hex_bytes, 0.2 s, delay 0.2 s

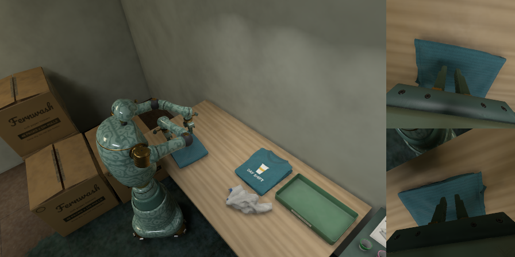R -382 1298 1308, -1 100 0, -46 0 89, 20. L -210 1299 1396, -1 100 1, 45 1 -89, 20. Base. Camera 1428, -10 67 74, 99 14 0

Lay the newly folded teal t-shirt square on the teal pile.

800800800800800800D068007FC801800800800D217F077E801
